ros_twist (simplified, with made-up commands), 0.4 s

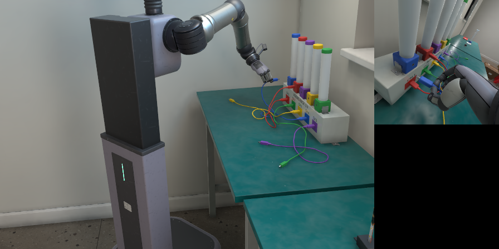R 568 -158 126, 38 -26 -89, -56 -83 0, 0, tips 15 30 90, 16 45 92, 5 38 53, -8 36 47. Base. Camera -905 -1135 653, 64 67 -38, 70 -71 -5

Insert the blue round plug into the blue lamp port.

twist: {linear: {x: 0.024, y: -0.051, z: -0.011}, angular: {x: 0.01, y: 0.00, z: -0.20}}
gripper: {position: 0.000}
thumb: {thumb_x: -0.001, thumb_y: -0.002, thumb_z: 0.001}
index: {index_x: 0.001, index_y: 0.000, index_z: 0.000}
middle: {middle_x: 0.000, middle_y: 0.000, middle_z: 0.005}
ring: {ring_x: 0.000, ring_y: -0.001, ring_z: 0.003}
cmd_vel: {linear: {x: 0.000, y: 0.000}, angular: {z: 0.000}}
